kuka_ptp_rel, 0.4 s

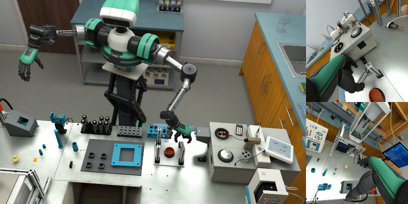R joints 104 40 -68 78 -109 93 -145, 573 -207 503, 0 0 -100, 100 0 0, 96, tips 15 -12 123, 21 106 124, 4 106 125, -13 107 122, -28 104 102. L joints 55 80 -64 85 52 -98 117, 383 610 169, 0 0 -100, 37 -93 0, 35, tips 15 -13 125, 15 -81 126, 7 -44 74, -10 -40 66, -22 -39 60. Torso joints 429. Base. Camera 1394 839 1468, -66 -28 -70, -43 90 4

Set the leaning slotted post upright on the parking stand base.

L: PTP_REL {A1 1.45, A2 -0.78, A3 -5.10, A4 -1.85, A5 0.05, A6 3.59, A7 1.64}
L: GRIP(26.9)
L: SET_thumb({thumb_x -0.1, thumb_y -4.7, thumb_z 0.0})
L: SET_index({index_x -0.3, index_y 6.2, index_z 0.0})
